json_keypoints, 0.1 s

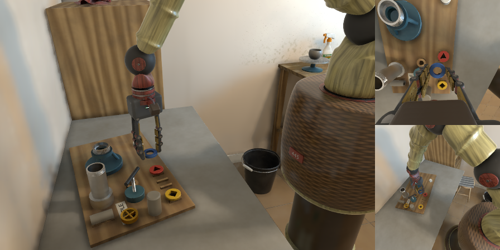R 618 -182 984, -1 0 -100, -99 -17 1, 46. Base. Camera 751 545 1441, -30 -84 -46, -94 35 -2
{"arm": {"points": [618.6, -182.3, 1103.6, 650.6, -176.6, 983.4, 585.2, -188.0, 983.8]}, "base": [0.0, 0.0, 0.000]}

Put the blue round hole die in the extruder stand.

{"arm": {"points": [648.3, -211.6, 1122.1, 677.6, -201.3, 1001.9, 617.6, -222.1, 1002.3]}}
